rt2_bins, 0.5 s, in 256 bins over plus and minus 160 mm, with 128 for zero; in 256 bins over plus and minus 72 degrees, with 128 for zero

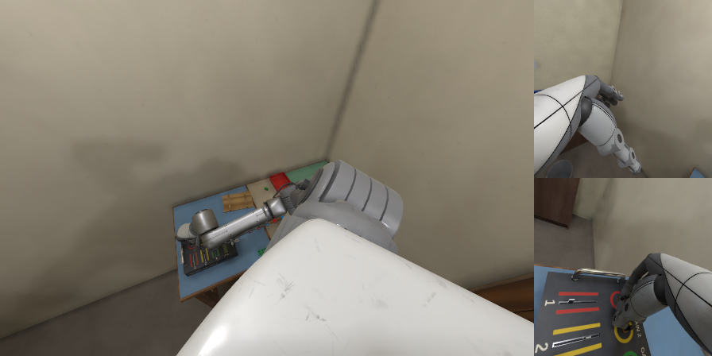R 544 -156 45, 0 0 -100, 92 39 0, 2, tips 18 37 122, 19 63 123, 7 49 68, -11 47 60. L 281 419 756, 50 -55 -67, -80 -60 -11, 104, tips 9 10 133, 25 -112 135, 6 -113 135, -11 -113 131. Base. Head -58 47. Camera 95 -65 823, 36 -57 -74, -84 -54 0

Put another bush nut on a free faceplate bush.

0 128 128 128 128 128 128 240 129 122 129 128 133 129 128 128 128 128 128 128 128 128 128 128 128 128 0 128 128 128 128 128 128 128 128 128 128 128 128 128 128 128 128 128
